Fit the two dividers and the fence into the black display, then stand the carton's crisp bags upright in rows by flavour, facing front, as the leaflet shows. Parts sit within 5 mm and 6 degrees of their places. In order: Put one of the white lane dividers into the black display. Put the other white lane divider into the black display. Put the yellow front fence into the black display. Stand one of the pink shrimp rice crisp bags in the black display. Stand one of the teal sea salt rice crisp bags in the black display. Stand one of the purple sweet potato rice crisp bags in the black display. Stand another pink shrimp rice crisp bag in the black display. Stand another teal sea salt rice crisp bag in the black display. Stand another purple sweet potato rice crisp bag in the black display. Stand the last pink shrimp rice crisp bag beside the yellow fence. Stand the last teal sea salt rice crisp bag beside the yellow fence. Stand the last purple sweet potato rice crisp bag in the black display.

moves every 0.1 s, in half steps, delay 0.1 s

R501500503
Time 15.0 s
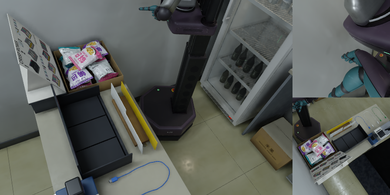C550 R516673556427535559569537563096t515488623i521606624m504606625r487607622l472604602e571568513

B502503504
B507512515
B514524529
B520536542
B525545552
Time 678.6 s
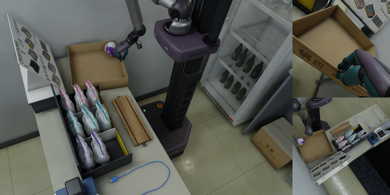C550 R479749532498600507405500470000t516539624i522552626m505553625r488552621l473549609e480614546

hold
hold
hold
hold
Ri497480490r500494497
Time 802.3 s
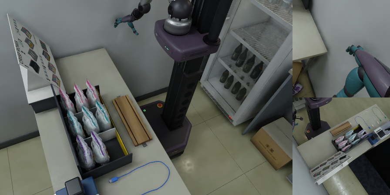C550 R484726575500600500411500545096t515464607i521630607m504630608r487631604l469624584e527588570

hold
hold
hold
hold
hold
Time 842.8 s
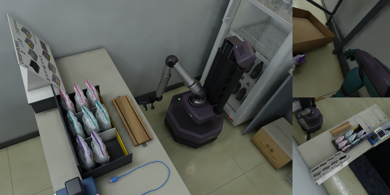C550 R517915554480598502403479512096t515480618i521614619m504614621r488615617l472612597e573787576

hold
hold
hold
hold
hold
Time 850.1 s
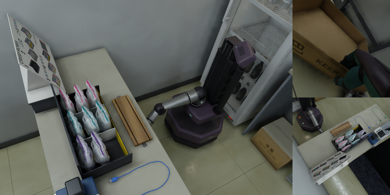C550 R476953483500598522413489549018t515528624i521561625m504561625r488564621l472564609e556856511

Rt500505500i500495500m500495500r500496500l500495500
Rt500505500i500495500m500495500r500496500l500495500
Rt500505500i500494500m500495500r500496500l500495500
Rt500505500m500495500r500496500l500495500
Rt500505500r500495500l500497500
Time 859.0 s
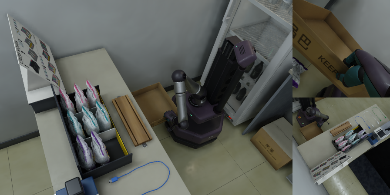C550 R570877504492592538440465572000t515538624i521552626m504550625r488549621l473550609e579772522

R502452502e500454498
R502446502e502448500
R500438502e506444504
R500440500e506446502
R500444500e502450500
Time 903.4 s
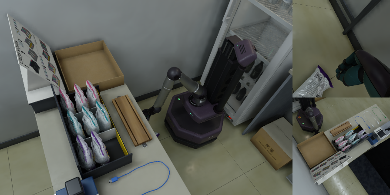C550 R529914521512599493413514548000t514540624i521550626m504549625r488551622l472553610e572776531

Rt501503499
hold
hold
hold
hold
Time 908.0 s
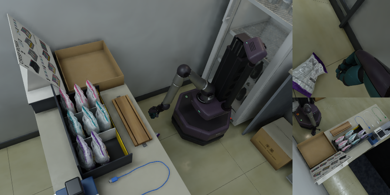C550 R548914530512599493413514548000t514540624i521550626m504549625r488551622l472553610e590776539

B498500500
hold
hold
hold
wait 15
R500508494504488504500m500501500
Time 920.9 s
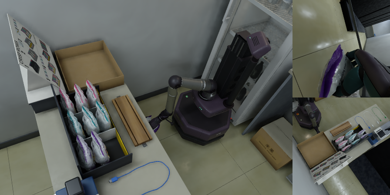C550 R542924509457588521442491419068t515499624i520584626m504581625r487579622l473578609e576793528

R500446500e502446500
R502450502e500450500
R502450502e500450500
R500452502e500452500
R500452500e500454500
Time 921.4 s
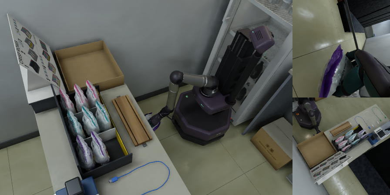C550 R542912509457588521442491419068t515499624i520584626m504581625r487579622l473578609e577781528

R500454500e500456500
R500454500e500454500
R500452500e500454500
R500452500e500452498
R500450500e500452498
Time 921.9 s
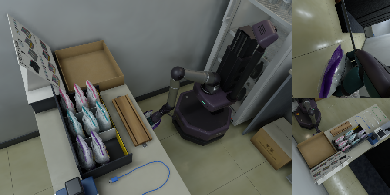C550 R542902509457588521442491419068t515499624i520584626m504581625r487579622l473578609e577771528

R500452500e500452498
R500450500e500452500
R502450500e500450500
R502448500e500450500
R502448502e500450500
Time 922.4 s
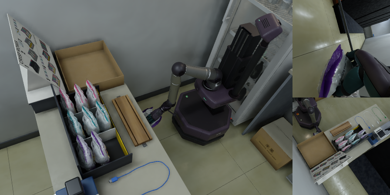C550 R542893509457588521442491419068t515499624i520584626m504581625r487579622l473578609e577761528

R500448502e500450500
R500450502e500450500
R500452500e498454500
R500450500e500450500
R500452500e500452498
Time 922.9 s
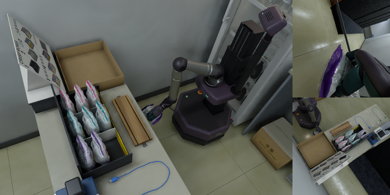C550 R542881509457588521442491419068t515499624i520584626m504581625r487579622l473578609e577750528

R500450500e500452498
R502448500e500448500
R500448500e500448500
R500448502e500450500
R500448502e500448500
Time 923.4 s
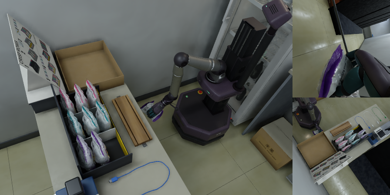C550 R542871509457588521442491419068t515499624i520584626m504581625r487579622l473578609e577740528

R502448502e500450500
R502448500e500450500
R500450500e500452498
R500450500e500452498
R500448502e500450500
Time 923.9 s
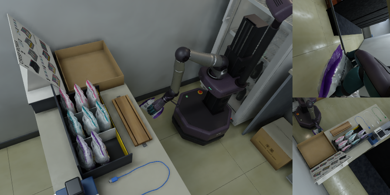C550 R542861509457588521442491419068t515499624i520584626m504581625r487579622l473578609e577729528

R502448502e500450500
R500448502e500450500
R500450500e500452500
R500452500e500452500
R502452500e500452500
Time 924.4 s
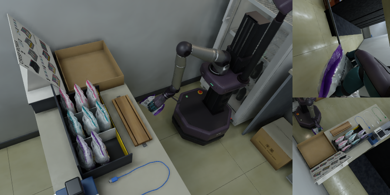C550 R542849509457588521442491419068t515499624i520584626m504581625r487579622l473578609e577718528

R502452500e500452500
R502452500e500454498
R500456502e498456498
R500460502e496462498
R500468502e496470498
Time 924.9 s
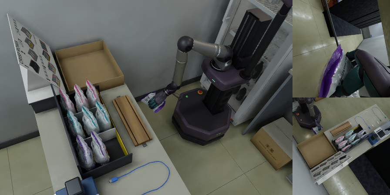C550 R542840509457588521442491419068t515499624i520584626m504581625r487579622l473578609e577708528

R500476500e498478498
R502484500e498486500
Re500492500
hold
R500498502
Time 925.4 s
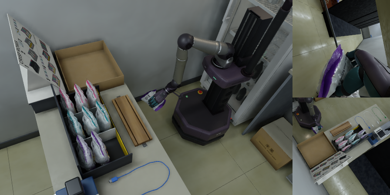C550 R542836509457588521442491419068t515499624i520584626m504581625r487579622l473578609e576704528

hold
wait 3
R502496500
R502492500e500492498
R502484500e500486500
R500476502e500478500
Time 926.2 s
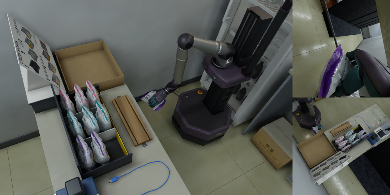C550 R542835509457588521442491419068t515499624i520584626m504581625r487579622l473578609e576703528

R500468502e500470500
R500460502e500462500
R502452500e500454498
R502446500e500446500
R502438500e502440500
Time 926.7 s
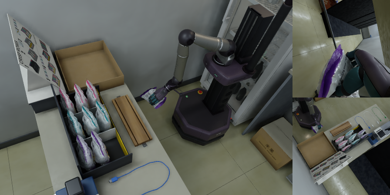C550 R542827509457588521442491419068t515499624i520584626m504581625r487579622l473578609e576697528

R500432502e506432502
R500438502e504440500
R500442502e502444500
R502448500e500448498
R500448500e500448500
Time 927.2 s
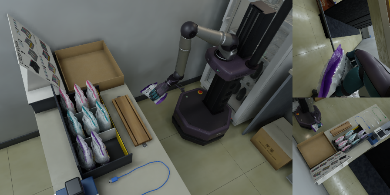C550 R542815509457588521442491419068t515499624i520584626m504581625r487579622l473578609e577684528

R500450500e500452500
R500450502e500452500
R502448502e500450500
R502448502e500450500
R502450502e500450500
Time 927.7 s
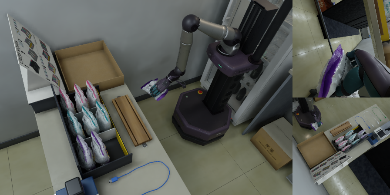C550 R542804509457588521442491419068t515499624i520583626m504581625r487579622l473578609e577673528

R500450502e500452500
R500450502e500452498
R500450500e500450498
R502450500e500450498
R502450500e500450500
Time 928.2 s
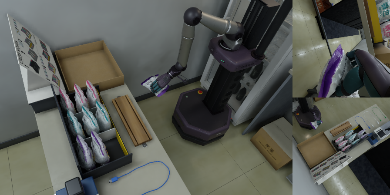C550 R542793509457588521442491419068t515499624i520583626m504581625r487579622l473578609e577662528

R502448502e500450500
R500448502e500450500
R500448502e500450500
R502448502e500450500
R502450502e500450500
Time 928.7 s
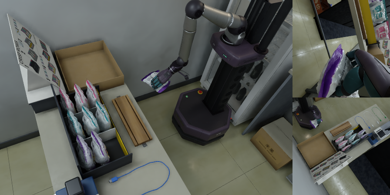C550 R542783509457588521442491419068t515499624i520583626m504581625r487579622l473578609e577651528

R502450502e500450500
R500450500e500452500
R500450500e500452498
R500448500e500448498
R502446502e500446500
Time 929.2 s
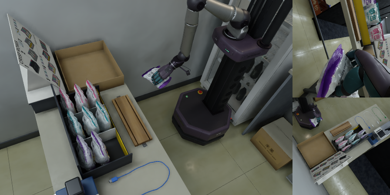C550 R542772509457588521442491419068t515499624i520583626m504581625r487579622l473578609e577641528

R502448502e500448500
R502448502e500448500
R502448502e500450500
R502448502e500448500
R502450502e500450500
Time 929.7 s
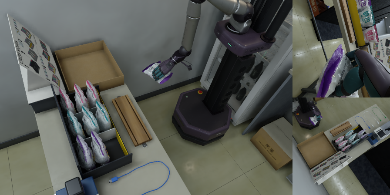C550 R542761509457588521442491419068t515499624i520584626m504581625r487579622l473578609e577630528

R500452502e500452498
R500450502e500452498
R500448500e500450500
R502448500e500450500
R502448502e500450500
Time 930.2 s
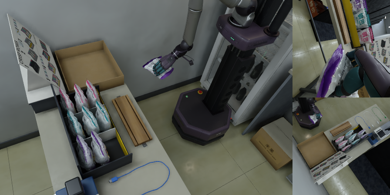C550 R542750509457588521442491419068t515499624i520584626m504581625r487579622l473578609e577619528

R502450502e500450500
R502454502e498454498
R502460502e496460498
R500466502e496468498
R500476502e498476498
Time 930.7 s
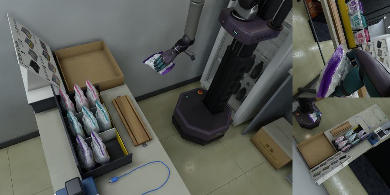C550 R542741509457588521442491419068t515499624i520584626m504581625r487579622l473578609e577609528

R500484502e498486502
Re500494500
hold
hold
hold
hold
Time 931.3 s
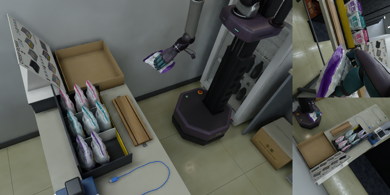C550 R542738509457588521442491419068t515499624i520584626m504581625r487579622l473578609e576606528

hold
hold
hold
hold
hold
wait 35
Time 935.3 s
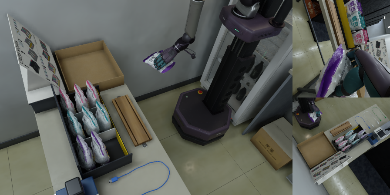C550 R542738509457588521442491419068t515499624i520584626m504581625r487579622l473578609e576606528

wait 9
R510486495489504491500
R517474491476508480500
R521464488468510474500
R523462486466510470500
R525462486466510470500
R527464484466510470500
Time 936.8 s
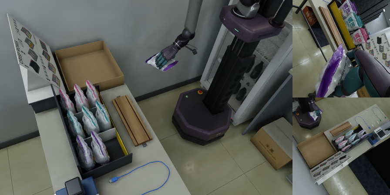C550 R545734507470595509437487424068t515499624i520584626m504581625r487579622l473578609e576601538

R527464484466512470500
R529466482464512471500
R533468482464512471500
R539470479464510471500
R542472475466510470500
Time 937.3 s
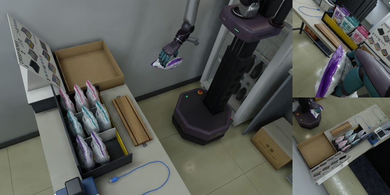C550 R552727502491598485427483434068t515499624i520583626m504581625r487579622l473578609e577597558

R546474473466510470500
R552478470466510470500
R556480470464512471500
R558482468464512471500
R562482465464510471500
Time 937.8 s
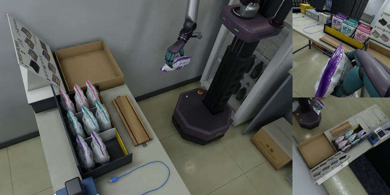C550 R563722495510591461419485444068t515499624i520583626m504581625r487579622l473578609e578603576

R562482465464510471500e508578578
R562484465466510470500e509584574
R562484465466512470500e511590565
R562484463466512470500e510590555
R564484463464510471500e514598551
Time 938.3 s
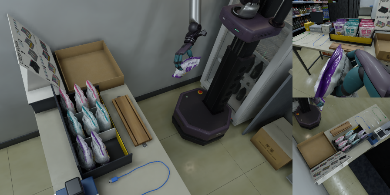C550 R576718486524574437411490455068t515499624i520583626m504581625r487579622l473578609e580619591

R562486463466510470500e518602549
R556486468468510472500
R548488472474508478500
R531492482483506485500
hold
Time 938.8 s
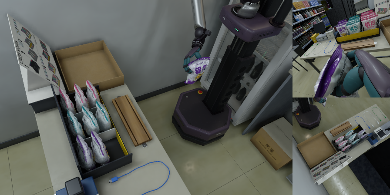C550 R588714478531551420407499463068t515499624i520583626m504581625r487579622l473578609e583639601

R508498497
Rt500505500
hold
hold
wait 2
R504500502
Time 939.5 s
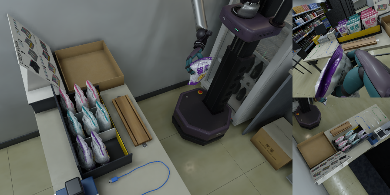C550 R590713477532547418407500464068t515500624i520583626m504581625r487579622l473578609e584643601

hold
hold
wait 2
B505500500
B513500500
B522500500
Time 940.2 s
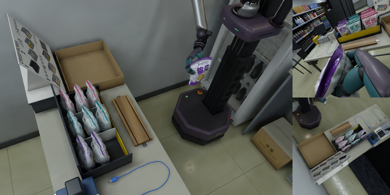C550 R590713476532547417407500464068t515500624i520583626m504581625r487578622l473578609e584643601

B531500500
B539500500
B546501500
B552501500
B557500500
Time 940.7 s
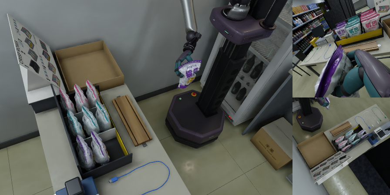C550 R571713468532547417407500464068t515500624i520583626m504581625r487578622l473578609e567643594

R500500500 B561500500
B563501500
B565501500
B565500500
B564500500
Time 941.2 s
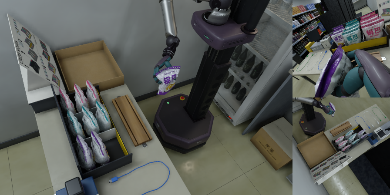C550 R540713454532547418407500464068t515500624i520583626m504581625r487578622l473578609e537643580

B561500500
B558501500
B553501500
B547500500
B539500501
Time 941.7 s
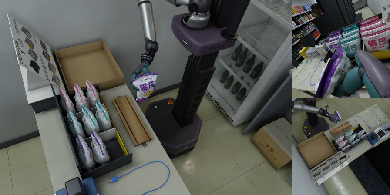C550 R511714440532547418407501464068t515500624i520583626m504581625r487578622l473578609e507643566

B531500500
B523500500
B515500500
hold
hold
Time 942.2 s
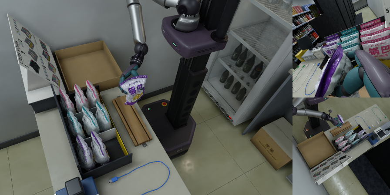C550 R498713435532547418407501464068t515500624i520583626m504581625r487578622l473578609e492643560

hold
hold
hold
hold
Re484478477
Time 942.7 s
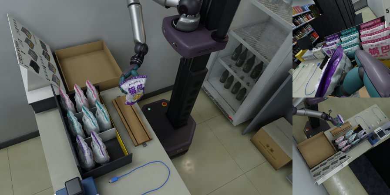C550 R499713435532547418407501464068t515500624i520583626m504581625r487578622l473578609e492643560

Re469454456
Re459438437
Re459432429
Re462436417
R502506498498500502500e466454420
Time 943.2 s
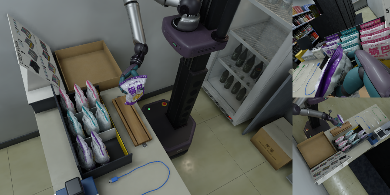C550 R499713435532547418407501464068t515500624i520583626m504581625r487578622l473578609e486634551

R499526492493500511500e474508444
R495550484487500519500
R492566478484500525500
R490574477482502527500
R492576476484502525500
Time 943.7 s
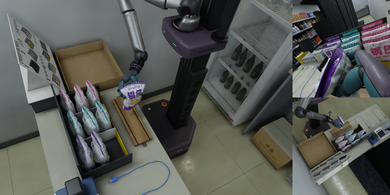C550 R497722432527544414407488465068t515500624i520583626m504581625r487578622l473578609e481638539

R495572480486500523500
R497562486489500517500
R499552492493500511500
R500544496
R500540500
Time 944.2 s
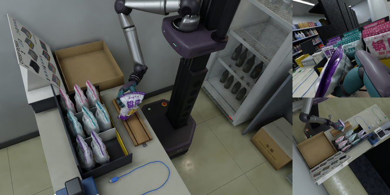C550 R495736428521539410410472467068t515500624i520583626m504581625r487578622l473578609e482658535

R502538502
R502532502
R502520502
hold
hold
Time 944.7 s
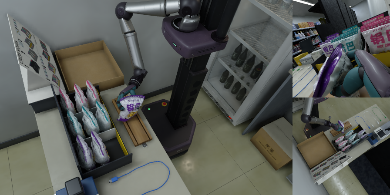C550 R495742428521539410410472467068t516500624i521584626m504581625r487578622l473578609e483664532

hold
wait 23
R500498500i500499500m500502500r500501500l500503500
Rt499495501i500511501m500514501r500514501l499515498
Rt499482495i500530493m500532495r500531496l498529491
R502498500t499474490i500538485m500544483r500544485l497536481
